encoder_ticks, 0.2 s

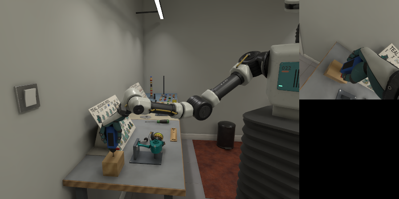R joints 48 16 56 -8 -72 31, 642 -442 957, 0 0 -100, 77 -64 0, 44, tips 15 17 125, 21 76 125, 4 76 126, -13 77 122, -28 76 109. Torso joints 390. Base. Camera 873 269 1300, -51 -83 -21, -85 53 -2
2599,2230,2684,1959,1226,2403,44,15,17,125,21,76,125,4,76,126,-13,77,122,-28,76,109,390,0,0,2048

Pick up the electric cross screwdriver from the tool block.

2598,2230,2685,1959,1226,2403,40,15,16,125,21,71,125,4,75,126,-13,72,122,-28,70,109,390,0,0,2048
